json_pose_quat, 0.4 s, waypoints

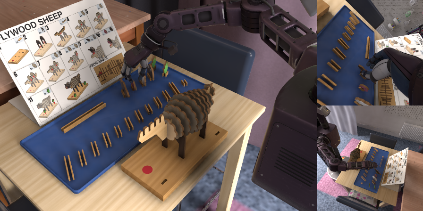R 612 -102 103, 12 -5 -99, 38 92 0, 17, tips 18 27 104, 18 56 105, 3 57 105, -8 34 55, -18 33 50. Base. Camera -8 492 712, 50 -57 -65, -75 -66 0
{"arm": {"position": [0.612, -0.102, 0.103], "rotation": [0.064, 0.195, 0.979, -0.013], "gripper": 0.017, "thumb": [0.018, 0.027, 0.104], "index": [0.018, 0.056, 0.105], "middle": [0.003, 0.057, 0.105], "ring": [-0.008, 0.034, 0.055], "little": [-0.018, 0.033, 0.050]}, "base": [0.000, 0.000, 0.000]}

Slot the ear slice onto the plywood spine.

{"arm": {"position": [0.658, -0.093, 0.083], "rotation": [0.084, 0.238, 0.967, -0.017], "thumb": [0.018, 0.026, 0.105], "index": [0.018, 0.055, 0.105], "middle": [0.004, 0.057, 0.105], "ring": [-0.008, 0.034, 0.056]}}
